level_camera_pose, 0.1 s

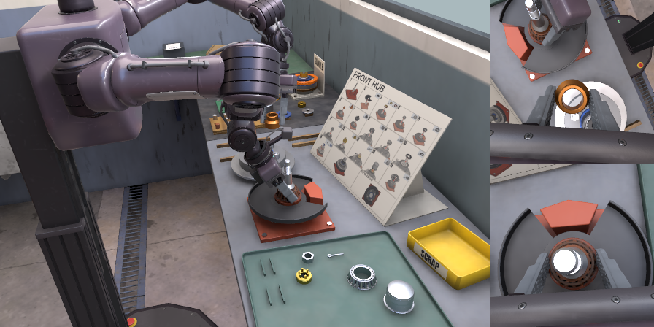R 66 627 931, 51 85 9, 18 0 -98, 60. L 39 496 1080, -12 94 -32, -94 0 34, 42. Base. Camera 705, -4 50 86, 100 7 0
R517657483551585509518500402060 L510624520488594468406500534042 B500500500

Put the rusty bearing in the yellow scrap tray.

R517656483551586509518500402049 L510624520489594468406500534034
